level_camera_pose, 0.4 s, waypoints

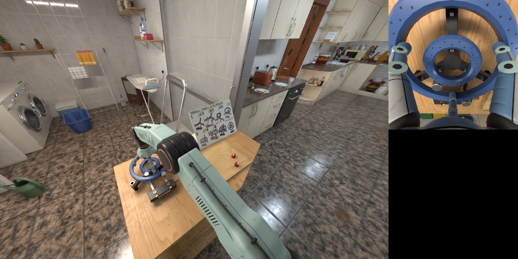R -273 641 517, 0 100 -1, 100 0 10, 142, tips 0 -89 143, 75 41 145, -74 41 145. Base. Camera 713, 0 59 81, 100 0 0
R432660379500600499600500510142t500500500i500500500m500500500 B500500500

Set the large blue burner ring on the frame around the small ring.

R432662379t500485491i516510489m484510489 B499500500
